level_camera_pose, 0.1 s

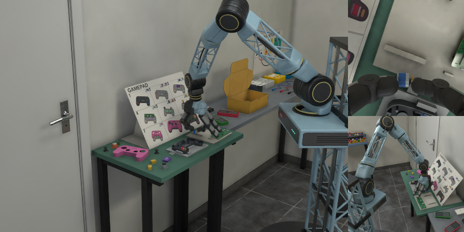R 116 839 2123, 4 99 12, 94 0 -33, 16, tips 0 -22 158, 30 116 164, 0 17 160, -30 116 164. Camera 1683, 0 34 94, 100 -1 0
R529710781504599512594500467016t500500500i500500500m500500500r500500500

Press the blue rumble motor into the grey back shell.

R530706771506599511589500454001t500504498i500497503m500494497r500497503
